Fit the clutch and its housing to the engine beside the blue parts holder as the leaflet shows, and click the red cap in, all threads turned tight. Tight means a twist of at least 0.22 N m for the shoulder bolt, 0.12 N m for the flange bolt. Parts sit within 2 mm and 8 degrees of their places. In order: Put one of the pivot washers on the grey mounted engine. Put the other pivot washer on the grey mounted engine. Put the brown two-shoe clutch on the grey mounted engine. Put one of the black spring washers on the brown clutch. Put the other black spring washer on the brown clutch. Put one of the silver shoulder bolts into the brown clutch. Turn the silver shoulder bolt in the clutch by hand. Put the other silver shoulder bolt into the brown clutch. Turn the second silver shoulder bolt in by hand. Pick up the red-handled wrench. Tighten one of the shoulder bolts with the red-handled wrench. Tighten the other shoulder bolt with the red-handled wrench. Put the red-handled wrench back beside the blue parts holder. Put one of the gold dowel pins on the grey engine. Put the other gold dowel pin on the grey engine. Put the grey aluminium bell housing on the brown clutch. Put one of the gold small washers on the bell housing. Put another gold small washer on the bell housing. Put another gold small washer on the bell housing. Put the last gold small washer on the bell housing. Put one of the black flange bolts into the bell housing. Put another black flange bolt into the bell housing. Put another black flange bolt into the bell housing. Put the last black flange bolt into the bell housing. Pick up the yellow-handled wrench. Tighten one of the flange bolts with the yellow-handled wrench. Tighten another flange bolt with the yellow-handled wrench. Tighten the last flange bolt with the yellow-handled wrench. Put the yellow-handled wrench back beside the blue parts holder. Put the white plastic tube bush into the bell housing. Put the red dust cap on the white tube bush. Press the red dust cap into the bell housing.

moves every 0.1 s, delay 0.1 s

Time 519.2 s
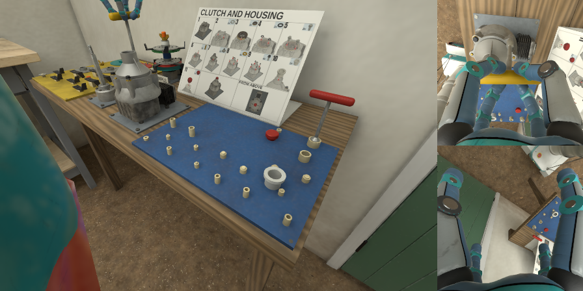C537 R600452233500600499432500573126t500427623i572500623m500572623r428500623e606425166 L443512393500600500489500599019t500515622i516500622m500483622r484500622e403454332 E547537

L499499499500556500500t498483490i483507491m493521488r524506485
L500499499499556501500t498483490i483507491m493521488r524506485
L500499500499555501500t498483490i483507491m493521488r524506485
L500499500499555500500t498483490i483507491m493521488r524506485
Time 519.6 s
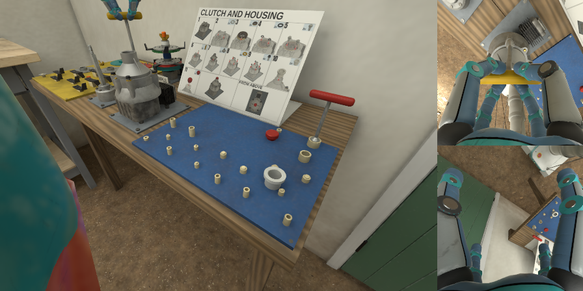C537 R600452233500600499432500573126t500427623i572500623m500572623r428500623e606425166 L443513393500600500565500576019t500515622i516500622m500483622r484500622e403454332 E547537

L499499499500556500500t498483490i483507491m493521488r524506485
L499499499500556500500t498483490i483507491m493521488r524506485
L499499499500556501500t498483490i483507491m493521488r524506485
L500499500499555501500t498483490i483507491m493521488r524506485
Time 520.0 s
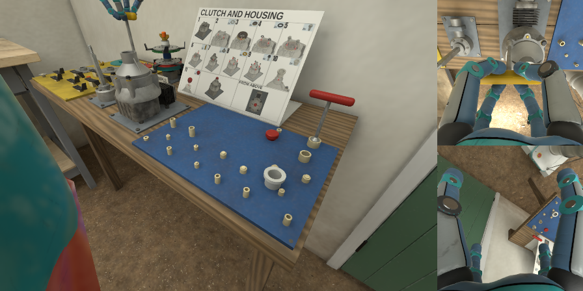C537 R600452233500600499432500573126t500427623i572500623m500572623r428500623e606425166 L443513393500600500600500504019t500515622i516500622m500483622r484500622e402454332 E547537

L500499500499555501500t498483490i483507491m493521488r524506485
L499499500499556500500t498483490i483507491m493521488r524506485
L499499499499556500500t498483490i483507491m493521488r524506485
L499499500500555500500t498483490i483507491m493521488r524506485
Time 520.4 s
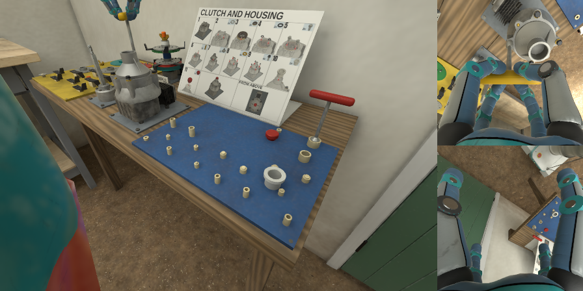C537 R600452233500600499432500573126t500427623i572500623m500572623r428500623e606425166 L443513392500600500571500430019t500515622i516500622m500483622r484500622e402454332 E547537

L500499500500555500500t498483490i483507491m493521488r524506485e501497500
L500499500500553501500t498483490i483507491m493521488r524506485
L500499499500543501500t498483490i483507491m493521488r524506485
L499499499499531500500t498483490i483507491m493521488r524506485
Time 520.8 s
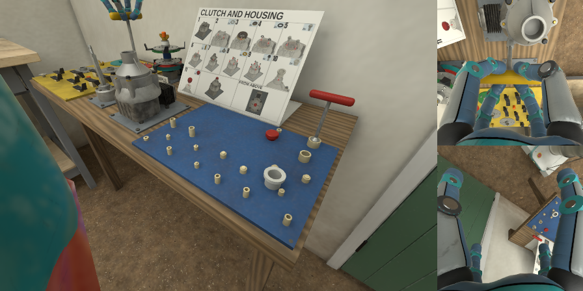C537 R600452233500600499432500573126t500427623i572500623m500572623r428500623e606425166 L443513393500600500501500400019t500515622i516500622m500483622r484500622e402454332 E547537

L499499500499514500500t498483490i483507491m493521488r524506485
L500499500500499500500t498483490i483507491m493521488r524506485
L500496499501494500500t498483490i483507491m493521488r524506485
L500494499500493500500t498483490i483507491m493521488r524506485
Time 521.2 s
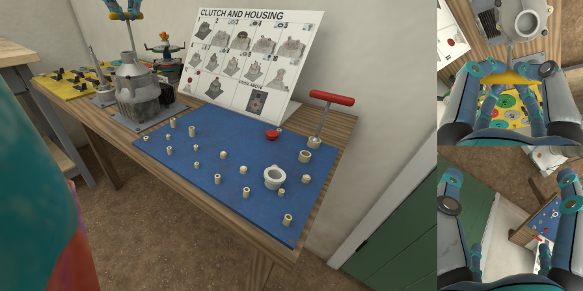C537 R600452233500600499432500573126t500427623i572500623m500572623r428500623e606425166 L443513393500600500485500401019t500515622i516500622m500483622r484500622e403454332 E547537

L499494500500480500500t498483490i483507491m493521488r524506485
L500496500501464499500t498483490i483507491m493521488r524506485
L500497500501452499500t498483490i483507491m492521488r524506485
L499498499501446499500t498483490i483507491m492521488r524506485
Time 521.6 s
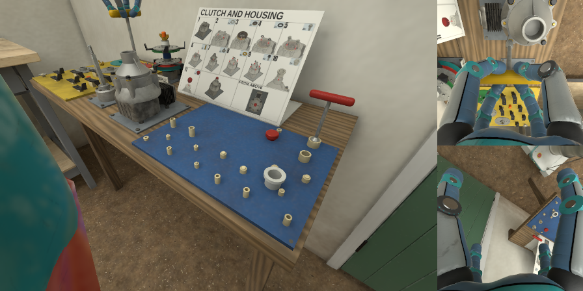C537 R600452233500600499432500573126t500427623i572500623m500572623r428500623e606425166 L443511393500600500523500403019t500515622i516500622m500483622r484500622e402454332 E547537

L499498499501443500500t498483490i483507491m492521488r524506485
L499498499500443500500t498483490i483507491m492521488r524506485
L500499500500443499500t498483490i483507491m492521488r524506485
L499499500501442499500t498483490i483507491m492521488r524506485
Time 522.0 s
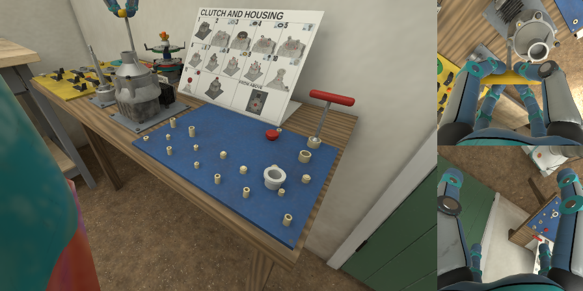C537 R600452233500600499432500573126t500427623i572500623m500572623r428500623e606425166 L443511393500600500588500452019t500515622i516500622m500483622r484500622e402454332 E547537

L499498499501442500500t498483490i483507491m492521488r524506485
L499498499501443500500t498483490i483507491m492521488r524506485
L500498499501443499500t498483490i483507491m492521488r524506485
L500498499501442499500t498483490i483507491m492521488r524506485
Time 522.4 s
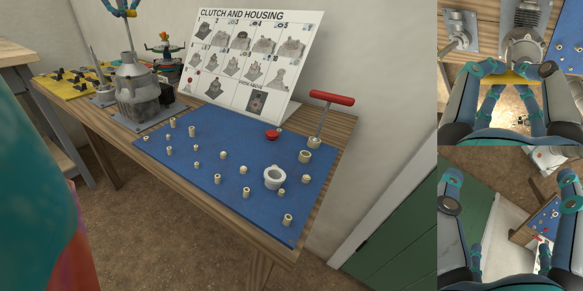C537 R600452233500600499432500573126t500427623i572500623m500572623r428500623e606425166 L443511393500600500594500534019t500515622i516500622m500483622r484500622e402454332 E547537

L499498499501442499500t498483490i483507491m492521488r524506485
L499499500500443500500t498483490i483507491m492521488r524506485
L499499500500443500500t498483490i483507491m492521488r524506485
L500499500501442500500t498483490i483507491m492521488r524506485
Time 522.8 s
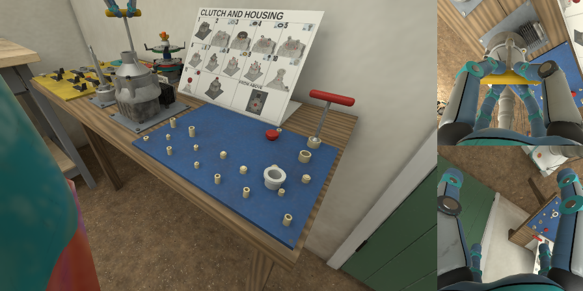C537 R600452233500600499432500573126t500427623i572500623m500572623r428500623e606425166 L443511393500600500537500593019t500515622i516500622m500483622r484500622e402454332 E547537

L499498499501442500500t498483490i483507491m492521488r524506485
L499498499501443499500t498483490i483507491m492521488r524506485
L499498499501443499500t498483490i483507491m492521488r524506485
L500499499500442499500t498483490i483507491m492521488r524506485e501496499
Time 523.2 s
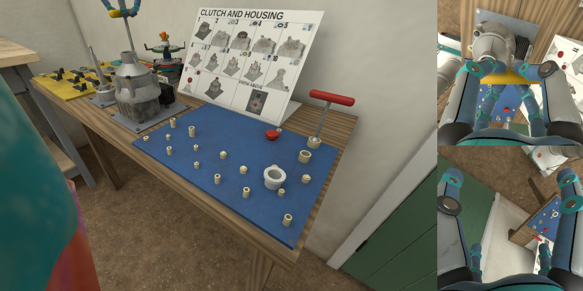C537 R600452233500600499432500573126t500427623i572500623m500572623r428500623e606425166 L442511393500600500454500589019t500515622i516500622m500483622r484500622e402454332 E547537

L500499499500442499500t498483490i483507491m492521488r524506485
L500497500501443500500t498483490i483507491m492521488r524506485
L498498499500443500500t498483490i483507491m492521488r524506485
L499499499500445499500t498483490i483507491m492521488r524506485
